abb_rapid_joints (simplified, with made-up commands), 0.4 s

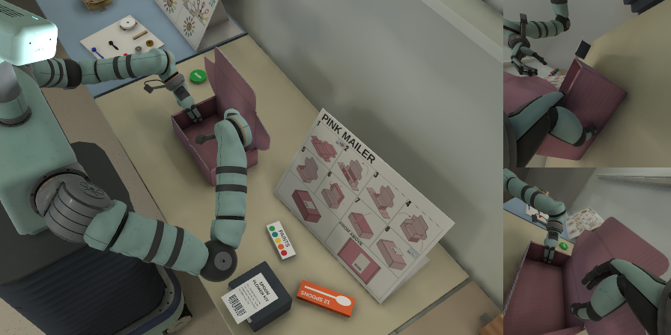R joints 47 46 -30 113 90 -78 28, 487 -92 174, 3 20 -98, 61 77 18, 35, tips 12 15 104, 18 63 105, 3 63 105. L joints 30 34 -24 96 98 -75 -45, 481 115 22, 25 -21 -95, 0 98 -21, 3, tips 11 -32 103, 18 -48 104, 4 -49 105. Torso joints 249. Base. Camera 98 -805 1207, 30 47 -83, 84 -54 0
T_ROB_R: MoveAbsJ [46.9,46.4,-29.8,112.8,89.6,-77.9,28.0], v10, fine, tool0;
T_ROB_R: g_MoveTo 34.9;
T_ROB_R: Set_thumb [12.3,15.5,104.2];
T_ROB_R: Set_index [18.1,62.8,105.5];
T_ROB_R: Set_middle [3.4,63.2,105.2];
T_ROB_L: MoveAbsJ [29.8,34.3,-24.4,95.5,98.0,-74.9,-45.4], v10, fine, tool0;
T_ROB_L: g_MoveTo 3.4;
T_ROB_L: Set_thumb [11.0,-32.3,102.6];
T_ROB_L: Set_index [17.5,-47.7,104.1];
T_ROB_L: Set_middle [4.0,-49.0,104.7];
Set_torso [248.7];
Set_base [0.0,0.0,0.0];

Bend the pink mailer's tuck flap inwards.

T_ROB_R: MoveAbsJ [52.6,46.8,-30.5,115.6,84.7,-81.6,54.0], v150, fine, tool0;
T_ROB_R: Set_thumb [12.3,15.6,104.2];
T_ROB_R: Set_index [18.0,62.8,105.4];
T_ROB_L: MoveAbsJ [29.5,33.7,-24.5,94.8,97.6,-74.5,-46.7], v10, fine, tool0;
T_ROB_L: g_MoveTo 0.0;
T_ROB_L: Set_thumb [15.1,-57.7,89.1];
T_ROB_L: Set_index [16.2,-31.9,96.2];
T_ROB_L: Set_middle [3.6,-40.0,100.9];
Set_base [0.1,-0.1,0.0];
